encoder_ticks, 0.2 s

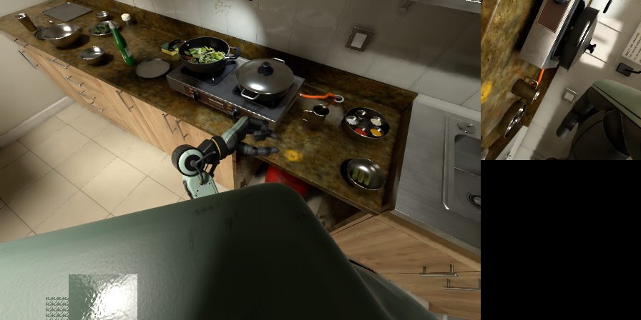R joints -106 11 132 -82 -96 -45, 228 387 1060, 93 -30 -21, 31 95 0, 19, tips 20 29 149, 20 82 150, 8 53 90, -13 49 80. Torso joints 556. Base. Head 76 58. Camera 46 67 1521, 13 51 -85, 97 -24 0
838,2174,3547,1118,960,1534,19,20,29,149,20,82,150,8,53,90,-13,49,80,556,0,0,2048,2914,2707

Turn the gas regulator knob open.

838,2181,3550,1117,959,1524,19,20,29,149,20,82,150,8,52,90,-14,49,80,539,0,0,2048,2913,2707
